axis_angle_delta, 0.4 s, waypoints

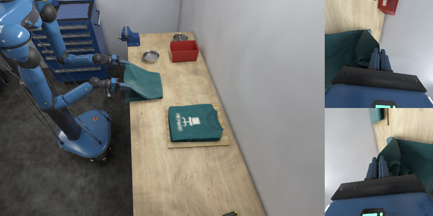R 528 -138 1036, 96 -2 -28, -28 0 -96, 9. L 533 105 1037, 96 -2 -28, 28 -1 96, 7. Base. Camera 603 -1023 1991, 11 57 -81, 99 -15 3

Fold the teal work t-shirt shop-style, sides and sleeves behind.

right position: -1.4 0.6 -2.2; rotation: 0.08 -1.00 0.00 3.8; gripper: 0.9
left position: -1.5 -0.5 -2.2; rotation: -0.09 -1.00 0.02 3.8; gripper: 0.6
base: 0.0 0.0 0.0
